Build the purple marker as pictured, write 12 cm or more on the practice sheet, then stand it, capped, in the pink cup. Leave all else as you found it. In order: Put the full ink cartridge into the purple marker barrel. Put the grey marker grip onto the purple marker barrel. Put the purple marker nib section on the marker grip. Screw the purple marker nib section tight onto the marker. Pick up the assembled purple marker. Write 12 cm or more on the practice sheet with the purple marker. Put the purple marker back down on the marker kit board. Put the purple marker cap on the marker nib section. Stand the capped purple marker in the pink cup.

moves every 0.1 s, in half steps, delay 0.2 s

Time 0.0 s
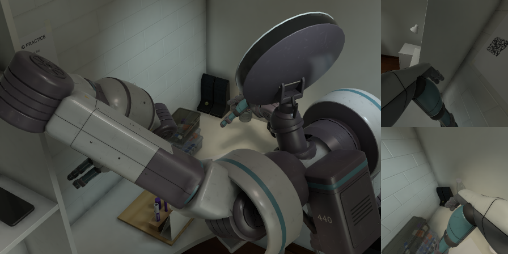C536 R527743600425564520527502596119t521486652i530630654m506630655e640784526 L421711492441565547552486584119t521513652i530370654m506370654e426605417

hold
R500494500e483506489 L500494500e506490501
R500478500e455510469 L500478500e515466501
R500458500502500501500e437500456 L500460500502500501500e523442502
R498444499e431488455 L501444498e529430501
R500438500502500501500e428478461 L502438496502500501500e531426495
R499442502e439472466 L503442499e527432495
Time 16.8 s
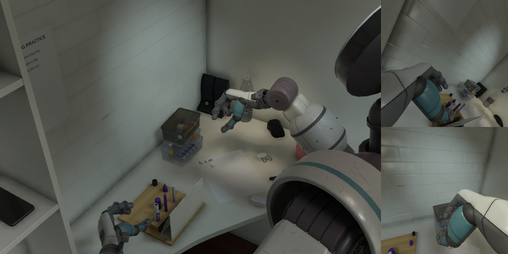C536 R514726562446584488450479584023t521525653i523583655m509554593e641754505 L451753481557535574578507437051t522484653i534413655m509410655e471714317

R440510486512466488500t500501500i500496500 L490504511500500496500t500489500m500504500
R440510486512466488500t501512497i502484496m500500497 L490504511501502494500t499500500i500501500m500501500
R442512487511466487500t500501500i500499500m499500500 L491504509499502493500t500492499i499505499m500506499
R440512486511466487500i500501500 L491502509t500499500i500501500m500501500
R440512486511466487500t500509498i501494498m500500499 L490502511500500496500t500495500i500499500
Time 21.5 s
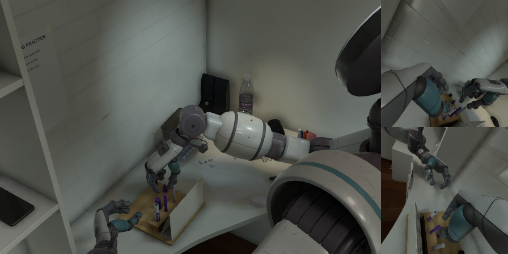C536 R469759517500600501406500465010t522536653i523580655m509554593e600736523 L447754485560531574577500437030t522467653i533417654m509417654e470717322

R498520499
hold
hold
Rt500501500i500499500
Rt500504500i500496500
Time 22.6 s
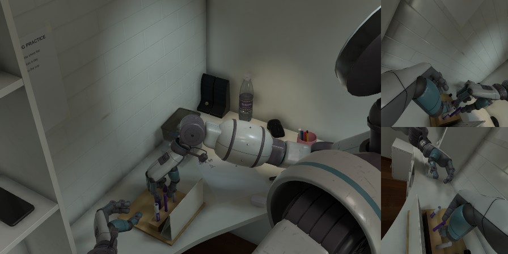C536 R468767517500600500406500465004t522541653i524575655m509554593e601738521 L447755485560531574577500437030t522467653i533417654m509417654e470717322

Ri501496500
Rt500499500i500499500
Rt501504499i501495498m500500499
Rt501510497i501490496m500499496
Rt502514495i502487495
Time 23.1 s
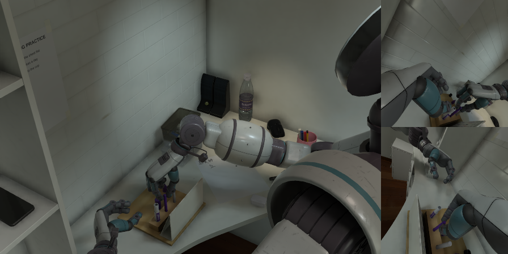C536 R469767517500600500406500465000t521542653i524571655m509554593e601738521 L447755485560531574577500437030t522467653i533417654m509417654e470717322

Rt502514496m500500496
Ri502488496m500500496
Ri502487495m500500496
Rm500500496
R500496500t502514495m500500496
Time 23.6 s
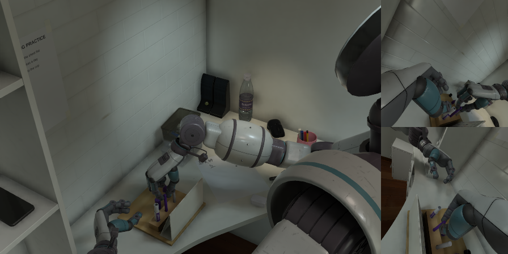C536 R468767517500600500406500465000t521545652i525569654m509554587e601738521 L447755485560531574577500437030t522467653i533417654m509417654e470717322

R500472500m500500496
R500444500500498500500m500500496
R499422502500492500500
R500412500498486499500i502486495m500501498
R500402500498480499500
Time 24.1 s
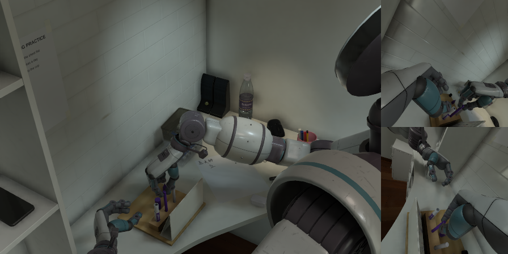C536 R469759517500600501407500463000t521545652i525569654m509554580e599735524 L447754485560531574577500437030t522467653i533417654m509417654e470717322

R496400498498474499500
R491426487500466500500
R483460472500462500500
R477488460498462499500
R475498459497464501500
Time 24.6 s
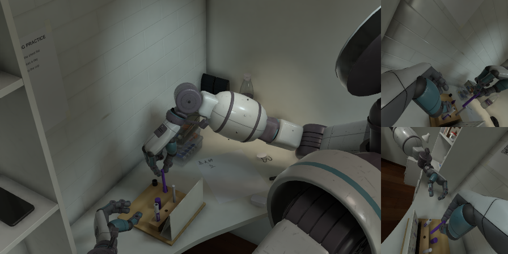C536 R468738515499600501418500443000t521545652i525569654m509555579e590724530 L448754485560531574577500437030t522467653i533417654m509417654e470717322

R479510465496468503500
R484520472496474503500
R490514484497484501500
R496504494
hold
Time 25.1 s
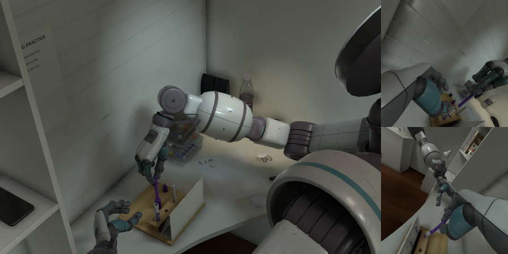C536 R462739506498600498438497422000t521545652i524569654m509555579e581722527 L447755485560531574577500437030t522467653i533417654m509417654e470717322

hold
hold
hold
hold
R500504504496500505500
R500506509492500507500
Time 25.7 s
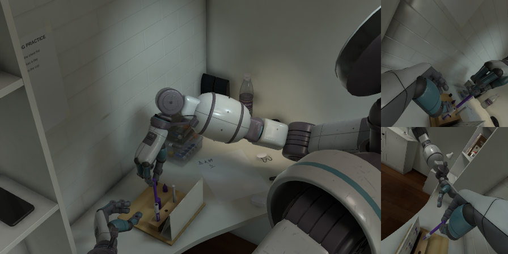C536 R462739505498600498438497421000t521545652i524569654m509555579e581722527 L447755485560531574577500437030t522467653i533417654m509417654e470717322

R501506507493502505500
hold
R500500500500500500500
hold
hold
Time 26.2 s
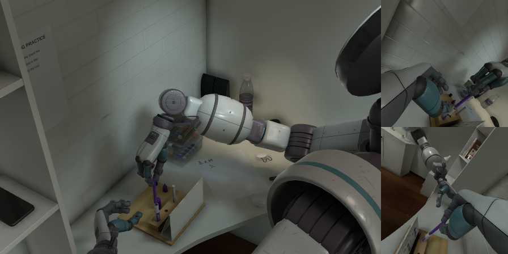C536 R462740506495600494438492422000t521545652i524569654m509555579e583724526 L448755485560531574577500437030t522467653i533417654m509417654e470717322

hold
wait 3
R501506498
R501512498
R500514500
R500512500
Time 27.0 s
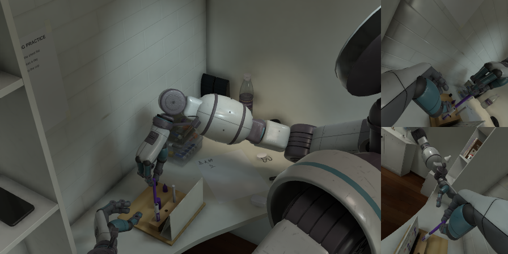C536 R462741506495600494438492422000t521545652i524569654m509555579e583725526 L447755485560531574577500437030t522467653i533417654m509417654e470717322

R500512500
R500512500
hold
R500506500
hold
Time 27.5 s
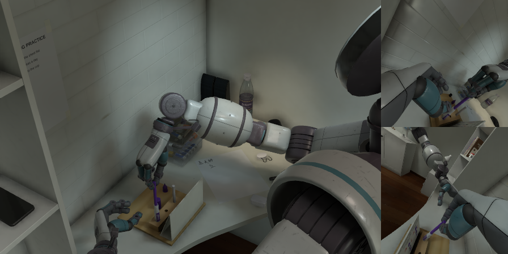C536 R462744506495600494438492422000t521545652i524569654m509555579e584725525 L447754485560531574577500437030t522467653i533417654m509417654e470717322

hold
R499512502t503518494i503481493m500501499
R499518502t504519493i504480492
R502526501t504520493
R502534501i504480492
R499528502
hold
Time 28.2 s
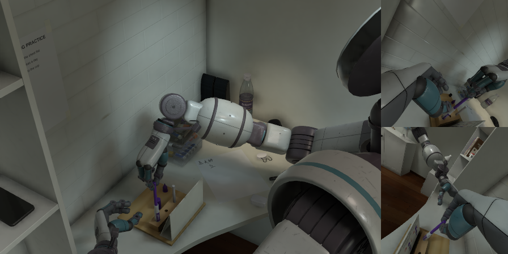C536 R462745506495600494438492422000t522546652i527569654m509556578e584726525 L448755485560531574577500437030t522467653i533417654m509417654e470717322

hold
hold
hold
Rt504518494 L508520515500502500500
Rt504517494i500481492 L515542529498504499500
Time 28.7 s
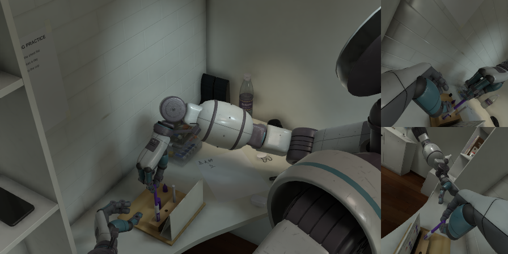C536 R462747506495600494438492422000t522546652i528569655m509556578e584726524 L448755485560531574577500437030t522467653i533417654m509417654e470717322

Rt504516495i500482493 L520554536498506499500
Rt503512496i500487495 L518550536500506500500
R500506500t502504499i502495499 L521552535500506500500e514540540
R499500497t501500500i502500500 L519550534500506500500
R498500499t501500500i502501500 L519546534
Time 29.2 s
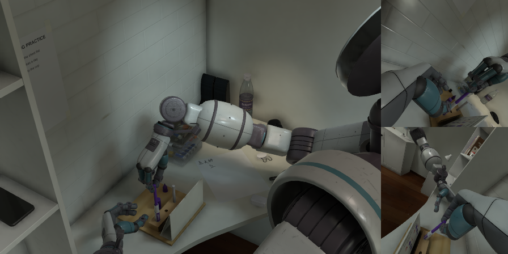C536 R462747506495600494438492422000t521546652i525569654m509556578e584726525 L452764491563531571575500433030t522467653i533417654m509417654e473726330

Rt501500500 L522542533499504502500
Rt501499500i501500500 L522532528
R500498500t500497500i500502500 L522526524
R501480498504500495500t500494500i499506500m500499504 L521522521498500499500
R499462497510500494500t500494500i497507499m500498508 L521518521
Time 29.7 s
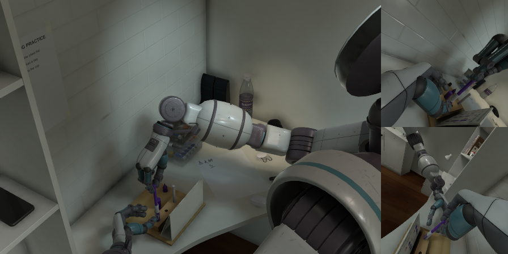C536 R462747506495600494438492422000t522544652i528571655m509556578e584726525 L458776500566531568572500430030t522467653i533417654m509417654e477736341

R499454497510500494500t500496501i497505500m500498509 L519514520
R502464496505500494500t500499501i497502500m500499509 L519516516
R502478496m500500507 L513510511
Ri499500500m500500503
Rm500501502
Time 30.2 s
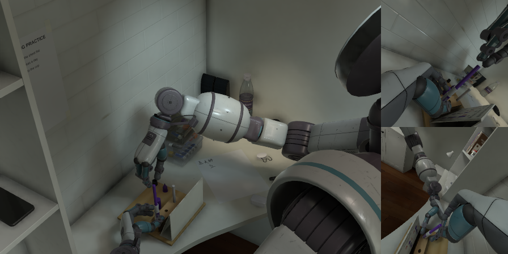C536 R462739506499600500438499422008t521537653i524578655m509554588e581721527 L463780505567531568571499430030t522467653i533417654m509417654e478738344

Rt500502500i500499500 Lt500498500i500501500m500501500
Rt500506500i500496500 Lt500495500i500504500m500504500
Rm500500501
Rt500505500i501496500 Lt500496500i500504500m500504500
Rt500505500i501495500 Lt500497500i500504500m500504500
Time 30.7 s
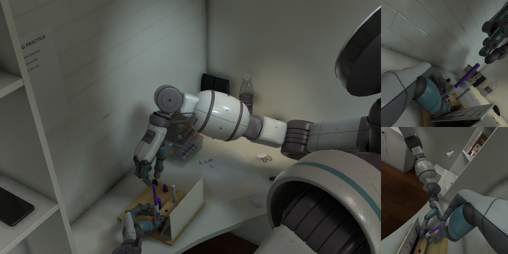C536 R462737506500600500438500422005t521540653i524577655m509554592e580721527 L463780505567531568572499430027t522466653i533418654m509418654e478738345

Rt500505500 Lt500497500i500504500m500504500
Rt500505500i500496500 Lt499497500i500505500m500504500
Rt500505500i500495500 Lt499497500i500505500m500504500
Lt499496500i500505500m500504500
Ri501495500 Lt500501500i500505500m500499500
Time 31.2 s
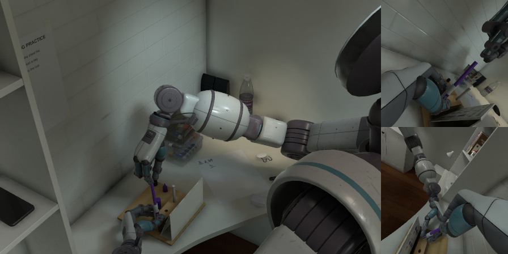C536 R462737506500600500438500422000t522548654i525571655m509554593e580721527 L463780505567531568572499430015t522460653i533425655m509425654e478738345

Rt500506498i501495498m500500499 Lt501494498i500502499m500502499
Rt501512496i502489496m500500496 Lt501487496i499504498m500505498
Rt500505498i500496498 Lt502481494i499506497m500508497
Rt500504499m500500496
Rt500503499i501496499m500500496 Li499507497
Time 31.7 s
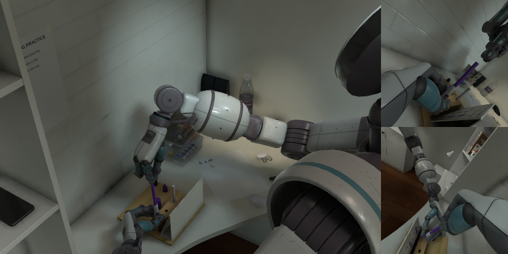C536 R462737506500600500438500422000t522551653i525567655m509554592e580721527 L463780505567531568572499430011t522459653i534428654m509426654e478738345

Ri501496499 Lm499508497
Li498507498
Rm500500499
hold
hold
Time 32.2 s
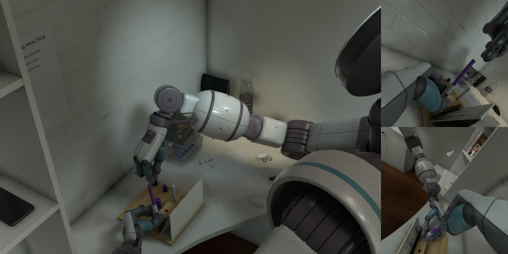C536 R462737506500600500438500422000t521551653i525567655m509554586e580721527 L463780505567531568572499430009t522457652i533429654m509427654e478738345

Ri500497499
hold
Rt500503498
Ri501497499
hold
hold
hold
Rt500503499
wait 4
R490506502
R480510499 Lt500485495
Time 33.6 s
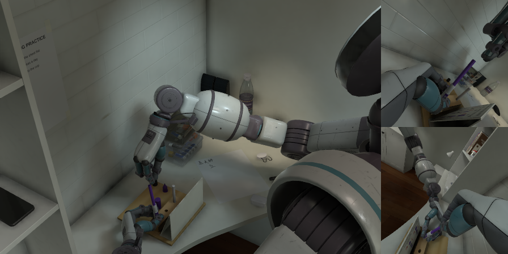C536 R462737506500600500438500422000t521550652i525567655m509554585e580721527 L463780505566531568572499430009t522457652i533429654m509427654e478738345

R479514498
R483514498
R491516500
R497518501
R502520501
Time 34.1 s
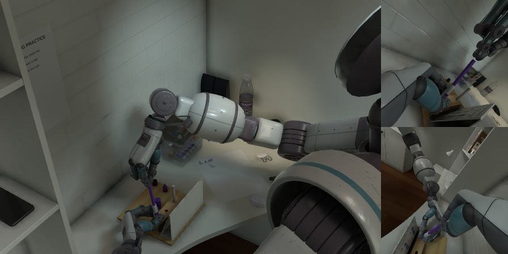C536 R458740505500600500438500422000t521550652i525567655m509554585e577720526 L463780505567531568572499430009t522457652i533429654m509427654e478738345

R502520501
R504528500t501505499i501495499m500500501
R504540500t501505499
R504548502501500498500i501494498
R504550502t502505499
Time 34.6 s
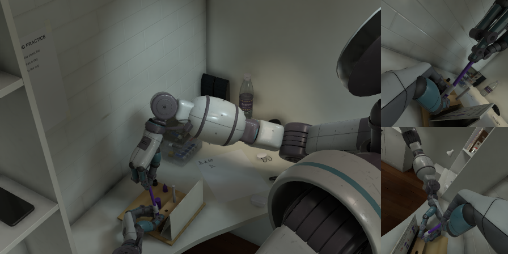C536 R458745505499600500438499422000t520553652i526567655m509554586e578722525 L464780505566531568572499430009t521457652i533429654m509427654e478738345

R504548502i500494498
R505548503t502504499
R505548503t502505499i500493498
R505548504 Lt501485496i499506498m499509496
R503548504
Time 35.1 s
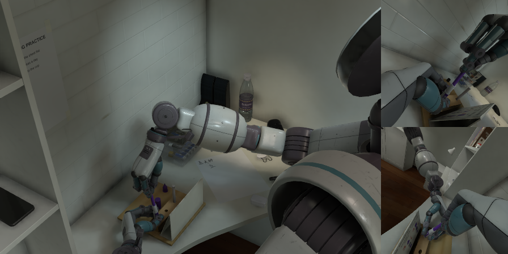C536 R459753505500600500438500421000t519553652i525568655m509554586e580725523 L463780505566531568572499430009t521457652i533429654m509427654e478738345

R504546502
R504544502
R504540502
R504536502
R504532502
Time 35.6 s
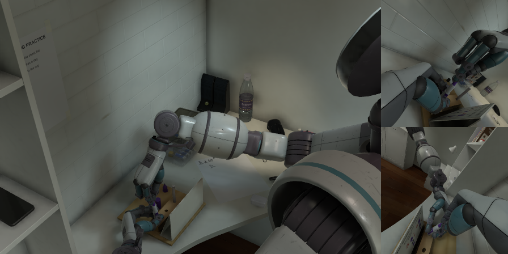C536 R460761505500600500438500422000t519553652i525567655m509554586e582728522 L463780505566531568572499430009t521457653i533429654m508427654e478738345

R502526501
hold
hold
hold
R501492512501504498500t503503500i501495499m500500501 Lt500493498i500503499m500505498
R499464524501510498500t503493501i500504500m500500503 Lt499500500i500501500m500501500
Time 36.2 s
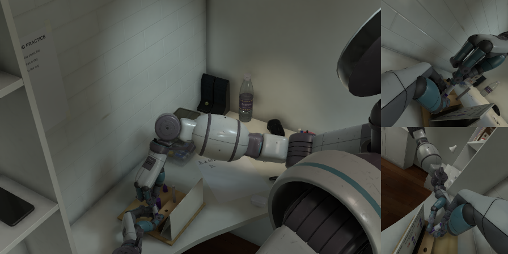C536 R460763505499600500438500422000t519554652i525567655m509554586e582729521 L463780505566531568572500430009t521457653i533429654m508426654e478738345

R493460555500522500500t502482501i498515500m500500506 Lt500501500i499500500m500499500
R490474580499532502500t502480500i498517499 Li499499500
R492496594500538500500 Lt500500499m500499500
R493498597500538500500 L498500499i500499500m500499500
R491498596500538500500 L489494490t500504500i500495500m500495500
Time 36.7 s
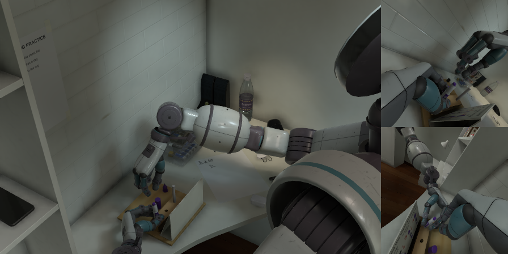C536 R459757515500600500427500431007t521539653i523579655m509554592e584726525 L463780505567531568571499430013t522459653i533427655m508425655e478738345

R491500596500540500500 L481486480t500508501i501491500m500493500
R491500596502540501500 L476482473t500509501e490482480
R492502594502538501500 L477482473t500504500e490482480
R493516588502536501500 L476480475e491484478
R495538575502530501500 L479476474e492482476
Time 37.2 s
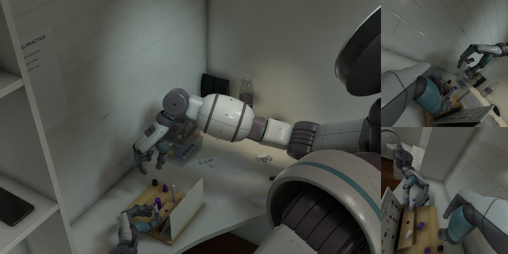C536 R457756541501600500408500461017t521532653i523585655m509554592e586723529 L460778502566531568572499430027t521466653i533419655m509419655e477736342

R496562545502518501500 L480464468t500499500e487472467
R498572517502508501500 L480448464e483462461
R501586498 L484446459e483458458
R502582496 L484444459e483458456
R500550500 L483442461e484458459
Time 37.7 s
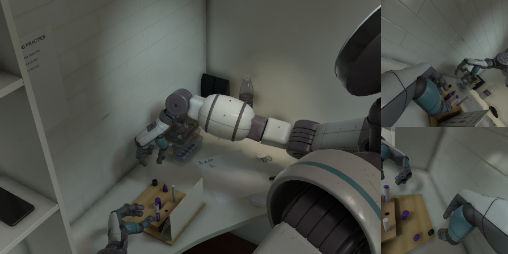C536 R455769556501600499402501481017t521532653i523585655m509554592e586725527 L454767493566532568572499430028t521467653i534418655m509418655e472726332

R500524500 L486448464503502499500e487460463
L493466479e495476478
R501500498 L497488492e501494494
Le503504499
hold
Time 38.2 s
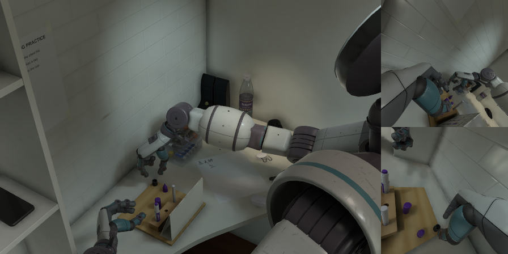C536 R455777556500600500402500481017t521532653i523585655m509554592e586726526 L451755485567531568571500430028t521466653i534418655m509418655e469718324

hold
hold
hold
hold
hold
